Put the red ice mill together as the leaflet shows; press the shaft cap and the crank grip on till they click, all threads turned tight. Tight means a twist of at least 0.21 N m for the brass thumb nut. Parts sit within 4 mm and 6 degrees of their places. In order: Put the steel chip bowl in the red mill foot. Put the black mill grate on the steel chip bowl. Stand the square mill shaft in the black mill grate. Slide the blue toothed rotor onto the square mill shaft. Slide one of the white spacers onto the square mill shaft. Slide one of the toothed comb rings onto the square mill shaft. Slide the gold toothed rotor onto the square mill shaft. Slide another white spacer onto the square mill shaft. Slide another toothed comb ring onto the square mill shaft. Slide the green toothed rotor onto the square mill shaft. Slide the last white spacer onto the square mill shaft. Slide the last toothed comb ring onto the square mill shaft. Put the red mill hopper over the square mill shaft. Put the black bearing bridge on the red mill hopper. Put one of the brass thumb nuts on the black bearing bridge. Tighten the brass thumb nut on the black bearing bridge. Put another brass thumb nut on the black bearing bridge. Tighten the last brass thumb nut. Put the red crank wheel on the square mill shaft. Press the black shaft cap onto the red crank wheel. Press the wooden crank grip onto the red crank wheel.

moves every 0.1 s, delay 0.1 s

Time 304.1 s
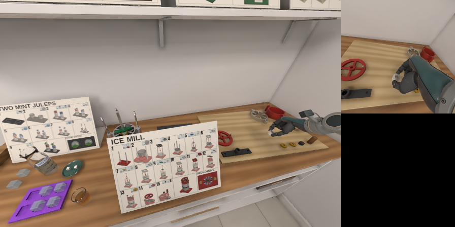C538 R623606354465593512523496597009t515530624i515563625m507545562r490543556l478542550e619558243 E503537

R442481504500488500500
R442481503500488500500
R443481503500488500500
R443481502500488500500
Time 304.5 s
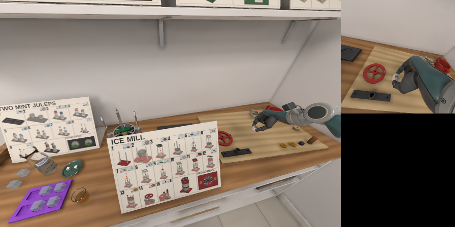C538 R600598355464593506506496600009t515530624i515563625m507545562r490543556l478542550e619557246 E503537

R442481502500487501500
R442482501500487501500
R441482501500487500500
R442482500500488500500
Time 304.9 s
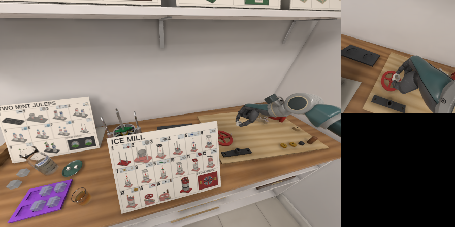C538 R577591356463593500489496599009t515530624i515563625m507545562r490543556l478542550e617557253 E503537

R441482500500488500500
R442483499500487500500e488479525
R441483499500487500500e487477527
R442482499500487500500e485482528
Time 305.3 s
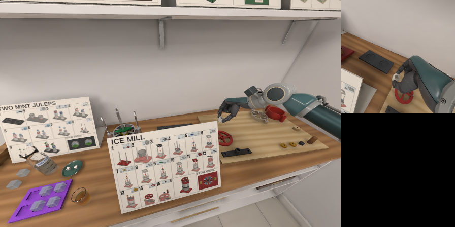C538 R553584356464593493471496596009t515530624i515563625m507545562r490543556l478542550e613553263 E503537

R441484498499487501500
R442483498500487500500
R442483497500486500500
R442483496500486500500e474489532
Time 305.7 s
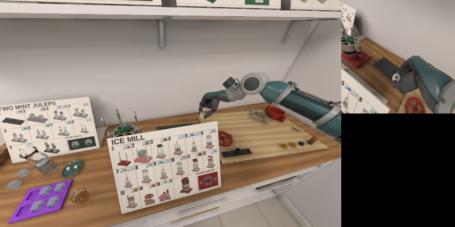C538 R530577355466593486454497589009t515530624i515563625m507545562r490543556l478542550e606547276 E503537

R442484496500486501500
R441483496501486501500
R441483496500486500500
R441483496500486500500e461490531
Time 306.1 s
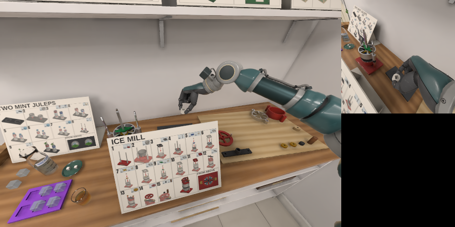C538 R507570354470593480437496577009t515530624i515563625m507545562r490543556l478542550e594543289 E503537

R441483496500486500500
R442484495500485500500
R441485495500485501500
R441486495500485501500e448495523
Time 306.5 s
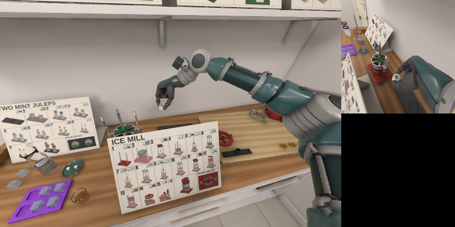C538 R483564352475593474422497563009t515530624i515563625m507545562r490543556l478542550e577539301 E503537

R441486495501485500500e443493520
R441484494501484500500e439494516
R441486494500484500500e434495512
R442489495500484500500e430496507
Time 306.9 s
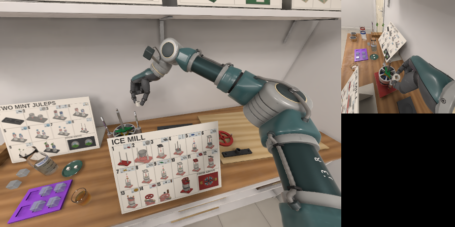C538 R460558350482593469410497544009t515530624i515563625m507545562r490543556l478542550e554537310 E503537

R447493495500486500500e432494501
R464504496500491501500e455496499
R483514497501496501500
R497512499
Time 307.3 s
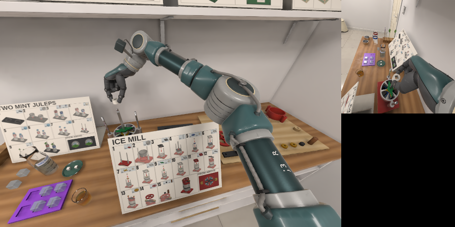C538 R440555349488593466403497526009t515530624i515563625m507545562r490543556l478542550e530534310 E503537

R501505499500500500500
hold
hold
hold
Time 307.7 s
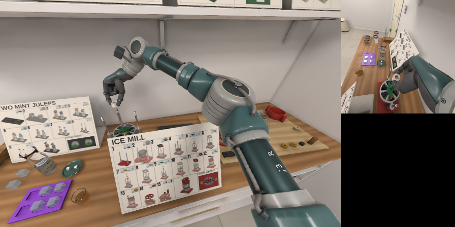C538 R439559349488593466403497525009t515530624i515563625m507545562r490543556l478542550e529536311 E503537

hold
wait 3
R501501498
hold
hold
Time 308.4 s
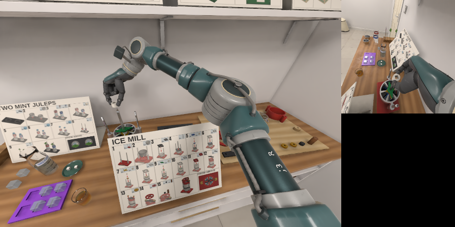C538 R439559349488593466403497525009t515530624i515563625m507545562r490543556l478542550e529536311 E503537

hold
hold
R499502499500498500500
R500505500501497500500
R500507500501497500500
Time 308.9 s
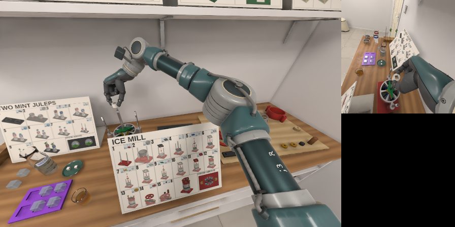C538 R439559349489593466403497524009t515530624i515563625m507545562r490543556l478542550e529536311 E503537

R500507500500497500500
R500506499500497500500
R499505499
R500504499
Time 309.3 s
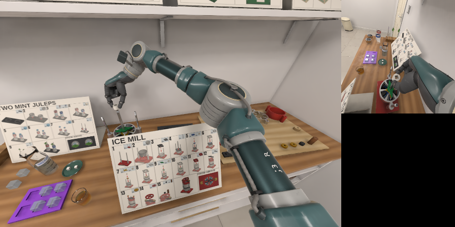C538 R439562349490593466402497520009t515530624i515563625m507545562r490543556l478542550e528538311 E503537

R500505499
R500506499
R500507499
R500507498
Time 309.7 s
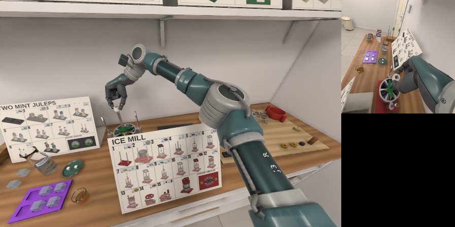C538 R439564349490593466402497519009t515530624i515563625m507545562r490543556l478542550e528539312 E503537

R500508498
R499507499
R499507499
hold
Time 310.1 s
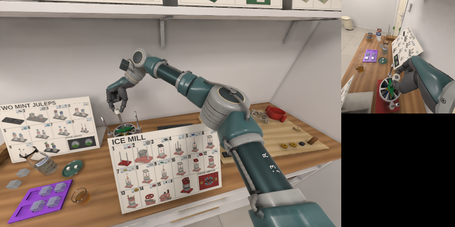C538 R439567349490593466402497519009t515530624i515563625m507545562r490543556l478542550e529541312 E503537

hold
hold
hold
R500500499
hold
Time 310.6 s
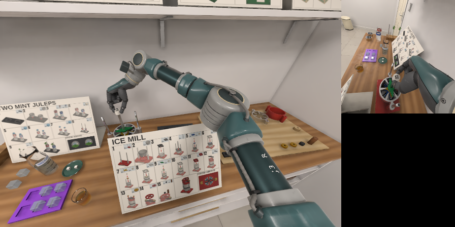C538 R439568349490593466402497519009t515530624i515563625m507545562r490543556l478542550e529542312 E503537

hold
hold
R500510499500501500500
R500522499500502500500e508510501
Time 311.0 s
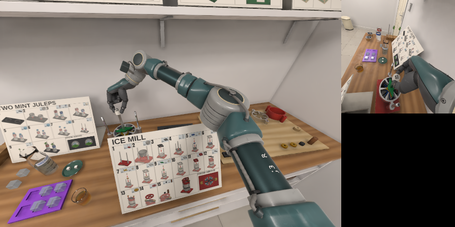C538 R439569349490593466402497519009t515530624i515563625m507545562r490543556l478542550e529542312 E503537

R500533499500503500500e509515503
R500537499500503500500e508517503
R500538499500503500500
R500536499
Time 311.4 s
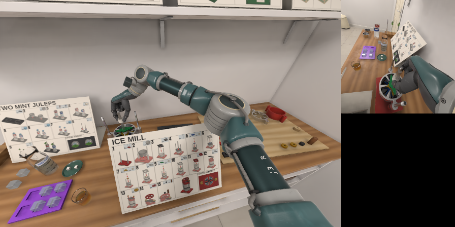C538 R439582349489593466403497523009t515530624i515563625m507545562r490543556l478542550e532547313 E503537

R500527498501502500500
R500517499501501500500
hold
R499502499
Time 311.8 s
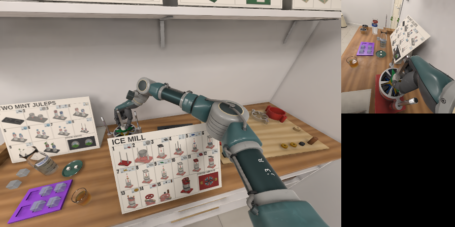C538 R439592350488594467403496525009t515530624i515563625m507545562r490543556l478542550e535553314 E503537

hold
hold
Rt500508499i501492498
Rt500503499i500497499
Rt500499500i500501500
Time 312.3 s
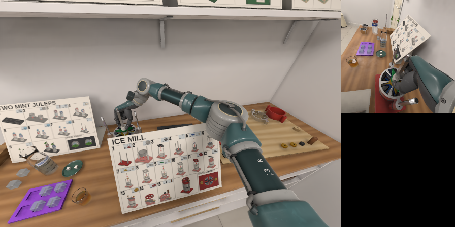C538 R439593350488594467403496525010t515529624i515563625m507545562r490543556l478542550e534554314 E503537

Ri500501500
Rt500498500i500502500
Rt500498500i500502500
Rt500498500i500502500
Ri500502500m500499503r500499502l500499501
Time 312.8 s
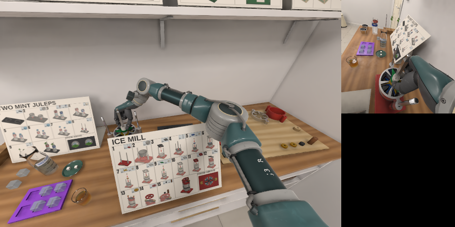C538 R439593350488594467403496525014t515527624i515566625m507545562r490543556l478542550e534554314 E503537

R500498499i500502500m500499506r500496504l501498505
R500490499r500499505l500499504
R500480498t500499500i500501500r500499503l501498504
R499467498m500498504r500501504l500499504
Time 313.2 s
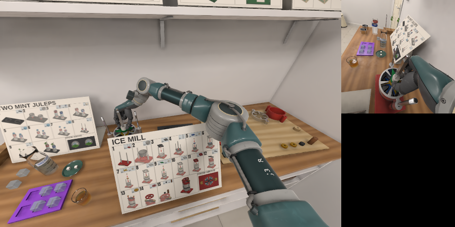C538 R439591350488594467403496525015t515526624i515568625m507544567r490541559l478540554e534553314 E503537

R500457498m500499504r500500504l501499504e494476498
R503453500500502500500m500499504e497474497
R508456502500506500500r500500502e504476497
R517470506499511500500m500500502l500500501e517482497
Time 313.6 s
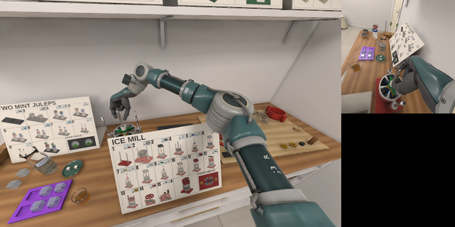C538 R440575349488594467403496526016t515525624i515569625m507543572r490541564l479539559e534544313 E503537

R524485509499515500500r500499501e529486496
R528497511500518500500m499501501r500499501
R529501512500519500500
R530504512500518500500m500501501
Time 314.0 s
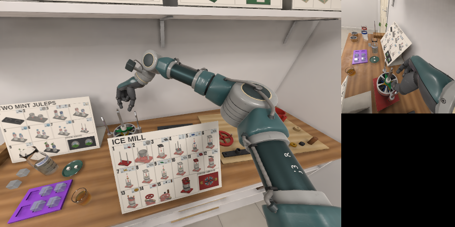C538 R448567353481593470410496544016t515525624i515569625m506543574r490540565l479539559e544538311 E503537

R530505512500518500500
R531505511500518500500
R532505511500519500500e530491489
R533505511500518500500e527489488
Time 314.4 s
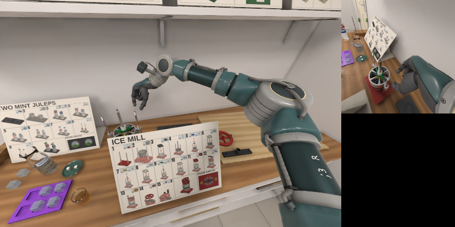C538 R460569359473593475425496566016t515525624i515569625m507544574r490540566l479539560e558535308 E503537

R532504511500517500500
R526504508500514499500
R517502506500510499500
R507501502
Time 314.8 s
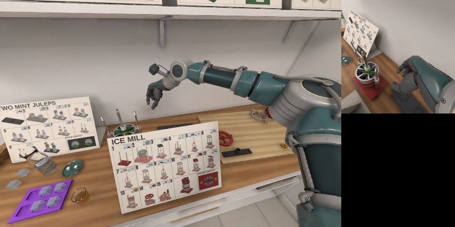C538 R473571364468593482443496582016t515525624i515569625m507544574r490540566l479539560e568531303 E503537

R502501500
R500500499500500500500
hold
B500499501
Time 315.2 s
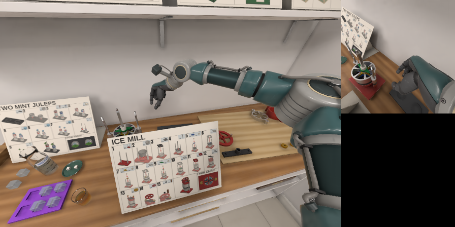C538 R476571365467593483446496584016t515525624i515569625m507544574r490540566l479539560e570531302 E503537

B501493504
B504482510
R500500499 B507469517
B510459523
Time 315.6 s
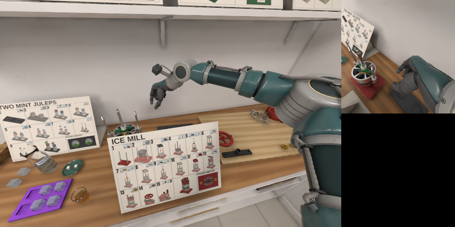C538 R476571365467593483446496584016t515525624i515569625m507544574r490540566l479539560e572531303 E503537

B512452527
B513450528
B512453527
B510460523
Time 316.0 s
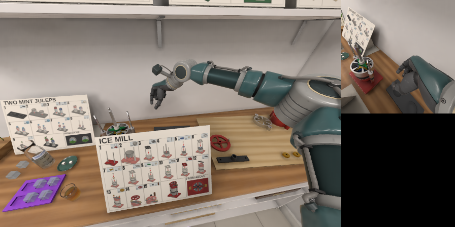C538 R476572365467593483446496584016t515525624i515569625m507544574r490540566l479539560e570531303 E503537

B507470518
B504482511
B501492505
B501491506
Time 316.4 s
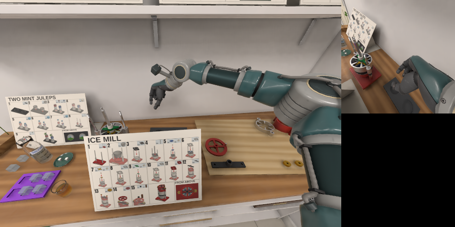C538 R475571365467593483446496584016t515525624i515569625m507544574r490540566l479539560e568530302 E503537

B502480512
B503466520
B504455525
B505450528
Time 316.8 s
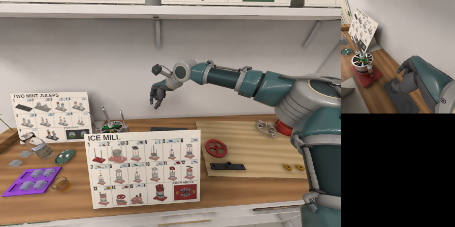C538 R476572365468593483446496584016t515525624i515569625m507544574r490540566l479539560e572531302 E503537

B505450529
B505455527
B504462523
B503473517
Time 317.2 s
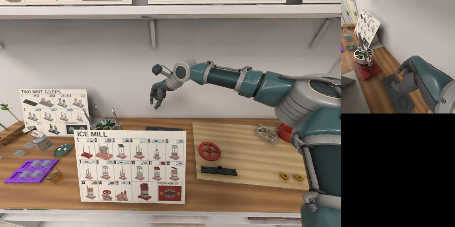C538 R475571365467593483446496584016t515525624i515569625m507544574r490540566l479539560e569531302 E503537

B501485509
hold
hold
hold
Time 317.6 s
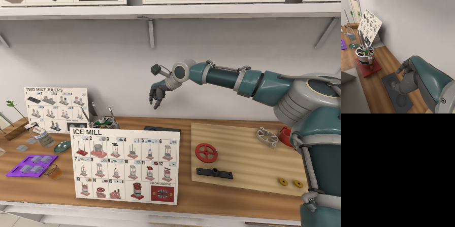C538 R475571365467593483446496584016t515525624i515569625m507544574r490540566l479539560e569531302 E503537

hold
hold
hold
hold
